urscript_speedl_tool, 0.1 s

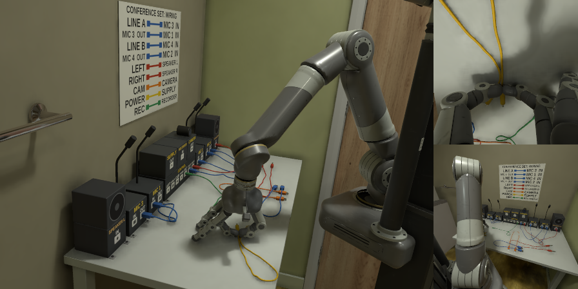R 96 566 923, -4 99 16, -100 -4 -1, 0, tips 0 -18 157, 30 116 165, 0 3 161, -30 107 171. Camera 574, 2 30 95, 100 -7 0

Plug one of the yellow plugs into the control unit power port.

speedl(in_tool([-0.007, 0.000, -0.035, -0.10, 0.05, -0.06]), a=5)
rq_move(255)
set_thumb([0.000, 0.000, 0.000])
set_index([0.000, 0.000, 0.000])
set_middle([0.000, 0.000, 0.000])
set_ring([0.000, 0.000, 0.000])
